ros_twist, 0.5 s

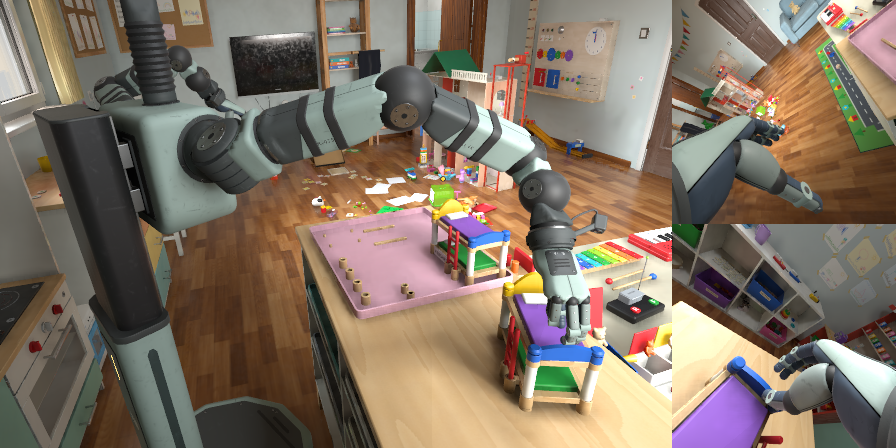R 306 -693 155, -1 -6 -100, -75 -66 5, 24, tips 13 21 105, 20 58 105, 6 58 105, -8 34 55. L 397 346 284, -1 0 -100, -100 0 1, 81, tips 13 10 103, 18 -89 104, 3 -89 105, -11 -90 102. Base. Camera -256 -857 572, 59 69 -42, 74 -67 -6

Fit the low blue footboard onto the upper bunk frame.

right_twist: {linear: {x: -0.059, y: 0.182, z: 0.086}, angular: {x: -0.01, y: 0.00, z: 0.84}}
right_gripper: {position: 0.024}
right_thumb: {thumb_x: 0.000, thumb_y: 0.000, thumb_z: 0.000}
right_index: {index_x: 0.000, index_y: 0.000, index_z: 0.000}
right_middle: {middle_x: 0.000, middle_y: 0.000, middle_z: 0.000}
right_ring: {ring_x: 0.000, ring_y: 0.000, ring_z: 0.000}
left_twist: {linear: {x: -0.002, y: 0.001, z: 0.000}, angular: {x: 0.00, y: 0.00, z: 0.00}}
left_gripper: {position: 0.081}
left_thumb: {thumb_x: 0.000, thumb_y: 0.000, thumb_z: 0.000}
left_index: {index_x: 0.000, index_y: 0.000, index_z: 0.000}
left_middle: {middle_x: 0.000, middle_y: 0.000, middle_z: 0.000}
left_ring: {ring_x: 0.000, ring_y: 0.000, ring_z: 0.000}
cmd_vel: {linear: {x: 0.000, y: 0.000}, angular: {z: 0.000}}
